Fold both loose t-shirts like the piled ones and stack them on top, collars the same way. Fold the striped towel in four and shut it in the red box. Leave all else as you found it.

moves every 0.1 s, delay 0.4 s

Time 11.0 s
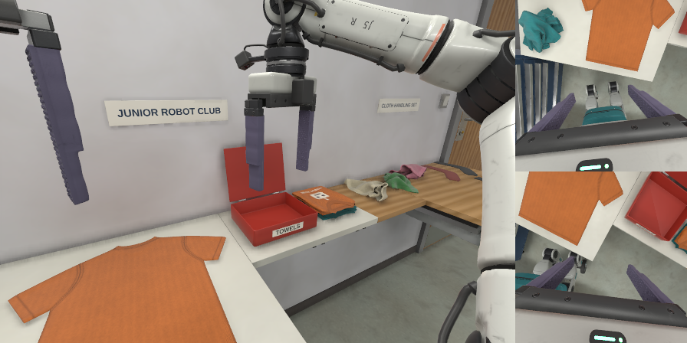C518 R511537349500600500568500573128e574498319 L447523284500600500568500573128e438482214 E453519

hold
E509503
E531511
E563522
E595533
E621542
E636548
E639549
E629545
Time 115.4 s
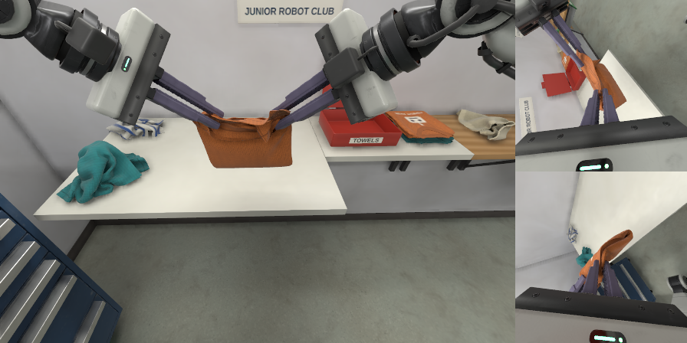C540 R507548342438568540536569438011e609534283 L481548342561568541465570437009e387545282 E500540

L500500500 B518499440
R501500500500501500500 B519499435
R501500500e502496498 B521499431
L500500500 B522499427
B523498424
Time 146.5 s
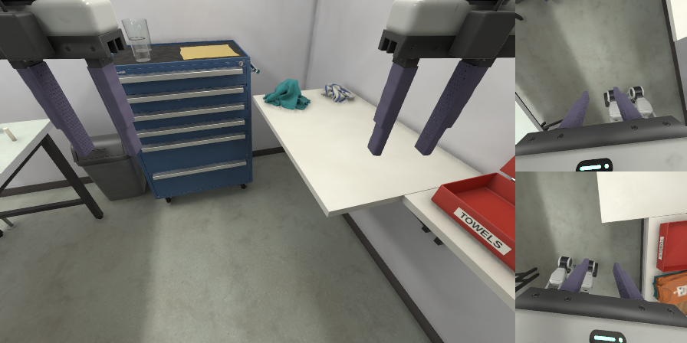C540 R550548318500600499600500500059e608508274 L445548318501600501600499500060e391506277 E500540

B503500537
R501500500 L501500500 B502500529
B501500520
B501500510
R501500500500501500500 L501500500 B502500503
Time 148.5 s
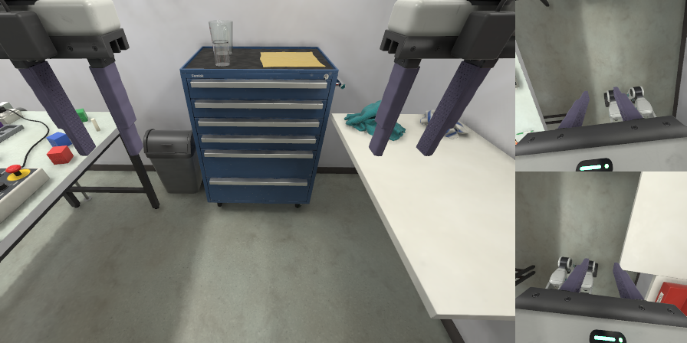C540 R551548318500600500600500500059e607508273 L446548318500600501600500500060e389506271 E500540

B571500499
B571500500
B571500500
B570500500
B569500500
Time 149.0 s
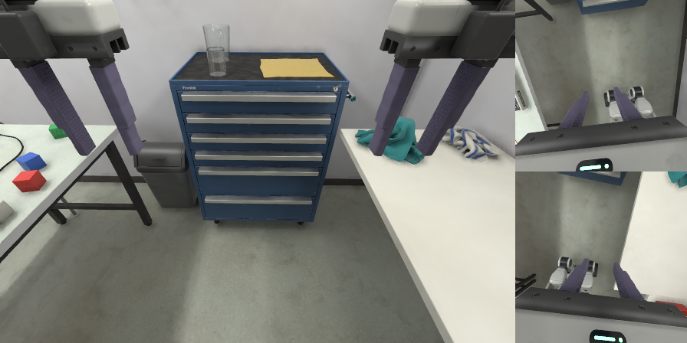C540 R551548318500600499600500500059e607508277 L446548318500600501600500500060e389506274 E500540

B567500500
B564500500
B561500500
B558500500
B553500500
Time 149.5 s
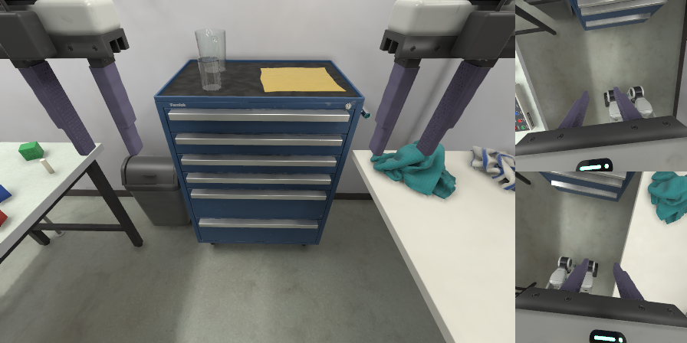C540 R551548318500600499600500500059e607508273 L446548318500600501600500500060e389506271 E500540

B548500500
B544500499
B539500499
B533500500
B526500500
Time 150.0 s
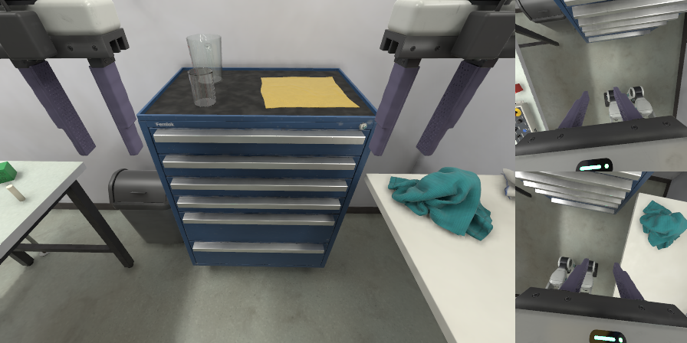C540 R551548318500600499600500500059e607508276 L446548318500600501600500500060e389506274 E500540

B520500500
B514500500
B508500500
B503500499
B501500495
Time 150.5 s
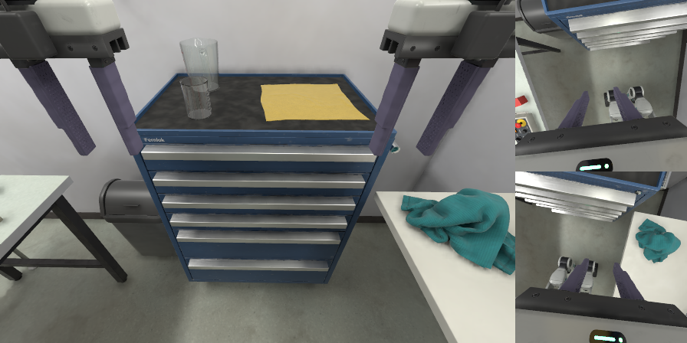C540 R551548318500600499600500500059e607508275 L446548318500600500600500500060e389506273 E500540

B501500488
B502500481
B504500474
R501500499 B505500468
L501500501 B506500462
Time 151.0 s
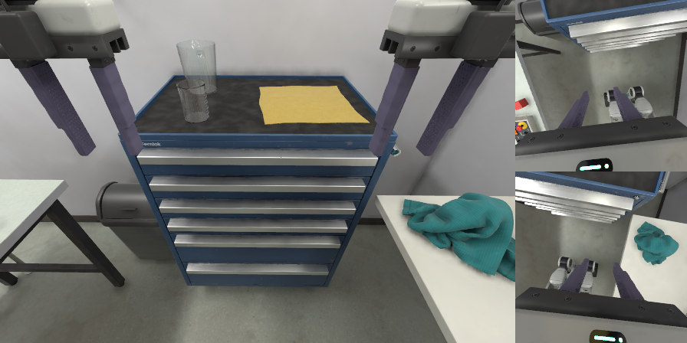C540 R551548318500600499600500500059e607508277 L446548318501600501600499500060e389506274 E500540

B507500456
B507500450
B508499445
B509499440
L501500500 B509500435
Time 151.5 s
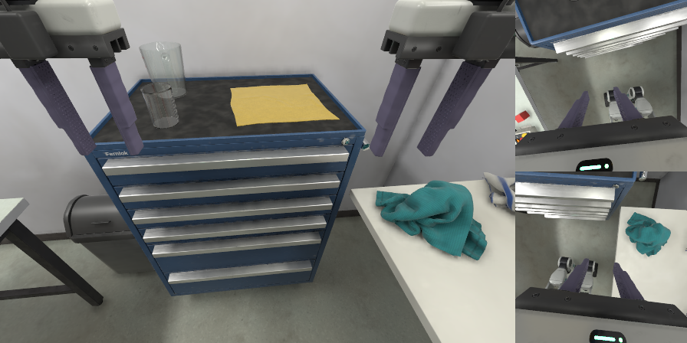C540 R551548317500600499600500500059e606509278 L446548318501600501600499500060e389506272 E500540

B510500431
B510499428
R501500500 B511499425
B511499422
L500500500 B511499420
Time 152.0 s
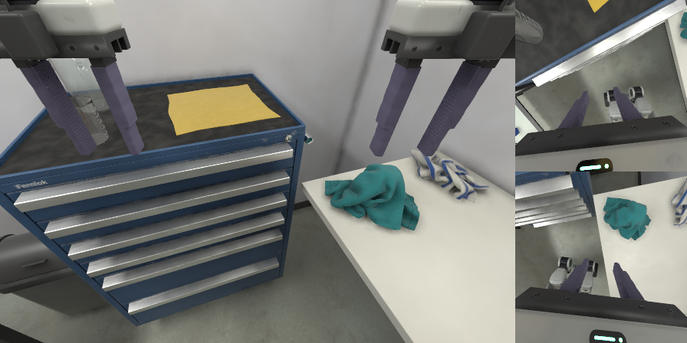C540 R551548317500600499600500500059e605508279 L446548318500600500600500500060e388506271 E500540

B512499419
B512499418
B512499417
B512499418
B512499419
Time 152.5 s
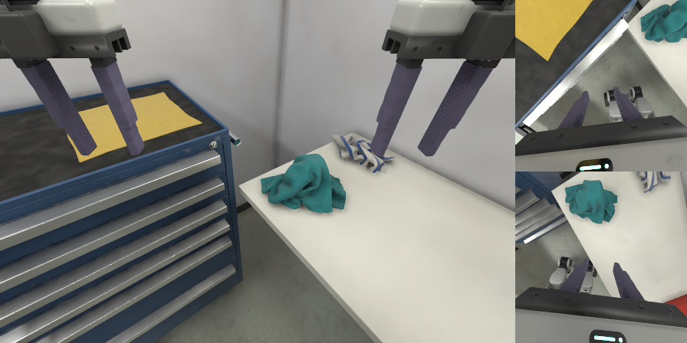C540 R551548317500600500600500500059e607509276 L446548318500600500600500500060e390506275 E500540

B511499419
B511500421
B511500424
B510499427
B510499430
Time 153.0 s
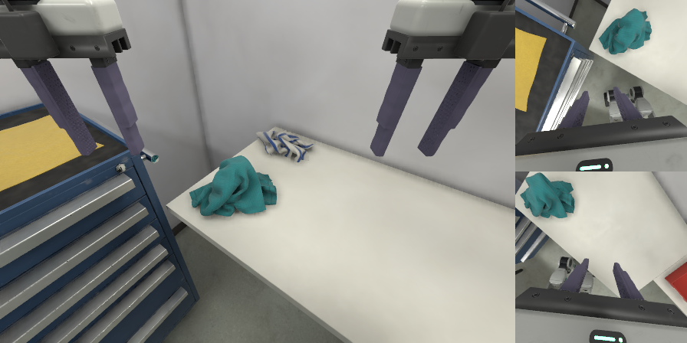C540 R551548317500600499600500500059e607509276 L446548318500600500600500500060e390506275 E500540

B510499433
B509500438
B508500443
B507500448
B507499453
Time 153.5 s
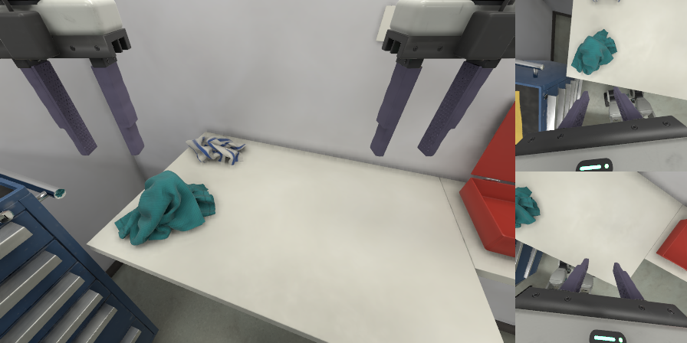C540 R551548317500600499600500500059e605509279 L446548318500600500600500500060e388506271 E500540

B506499459
L499500500 B505500465
R499500500 B504500472
B503500478
B502500485
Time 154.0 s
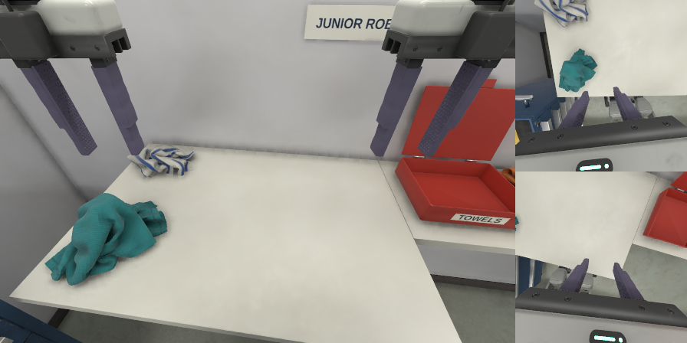C540 R551548317500600499600500500059e606509278 L446548318500600501600500500060e389506273 E500540

R499500501 L499500499 B501500491
L499500499
hold
hold
hold
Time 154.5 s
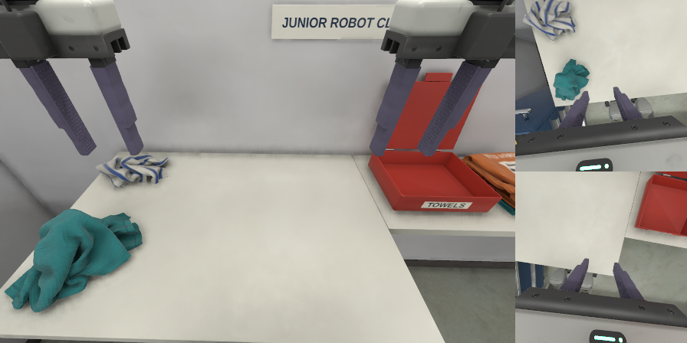C540 R551548318500600499600500500059e607509277 L446548318500600501600500500060e389506274 E500540

B500500503
B500500513
B500500529
L498500500 B500500546
R498500501 B500500558
L499500499 B500500563
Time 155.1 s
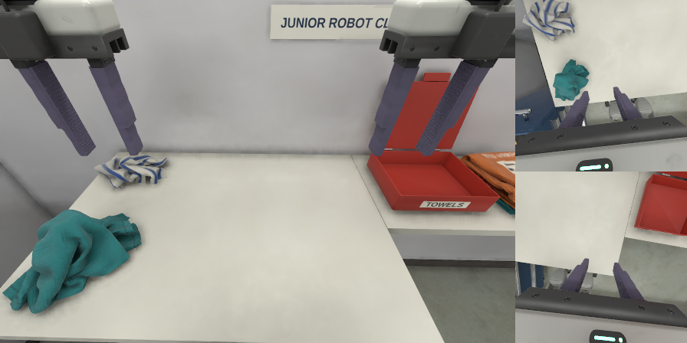C540 R551548318500600499600500500059e607508277 L446548318500600501600500500060e389506274 E500540

B500500564
B500500560
L500500500 B500500550
B500500536
R501500499 B500500520
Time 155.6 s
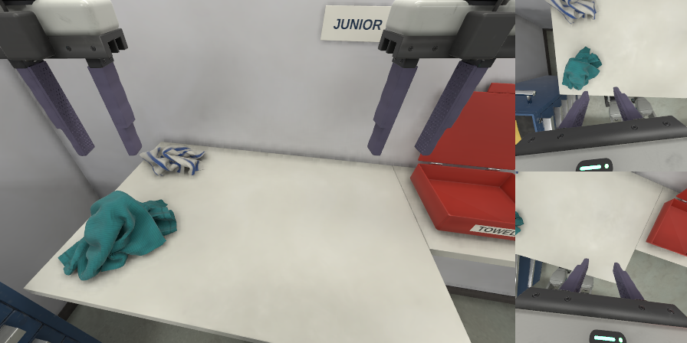C540 R550548318500600499600500500059e606508277 L446548318500600501600500500060e389506274 E500540

L501500500
R502500500 L502500501
R501500500
L500500500
hold
